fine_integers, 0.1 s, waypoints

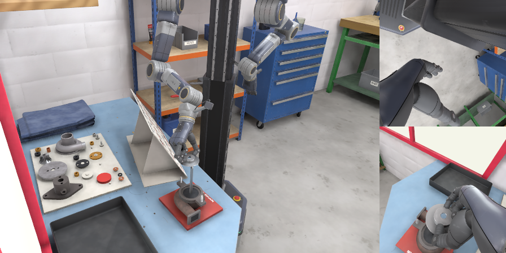R 567 31 213, 20 39 -90, 90 -43 2, 22, tips 17 21 107, 17 71 108, 6 46 62, -10 43 56, -22 42 51. L -148 185 270, -91 39 -14, -2 29 96, 96, tips 15 12 123, 21 -106 124, 4 -106 125, -13 -107 122, -28 -104 102. Base. Camera 1426 254 869, -84 -22 -50, -27 96 3
56652,3090,21284,-24107,-15300,-5765,2189,1697,2137,10672,1696,7097,10792,607,4555,6245,-977,4256,5608,-2182,4186,5066,-14763,18523,27028,8260,-16930,-12404,9600,1507,1200,12308,2108,-10567,12423,401,-10621,12530,-1253,-10689,12155,-2813,-10438,10221,0,0,0

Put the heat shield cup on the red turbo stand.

57189,4317,20646,-24143,-15337,-5702,643,1662,2781,10425,1799,6350,10517,609,4483,6336,-986,4296,5609,-2133,4144,5104,-14720,18502,27044,8278,-16986,-12423,9600,1507,1200,12309,2108,-10567,12423,401,-10621,12530,-1253,-10689,12155,-2813,-10438,10221,17,32,11
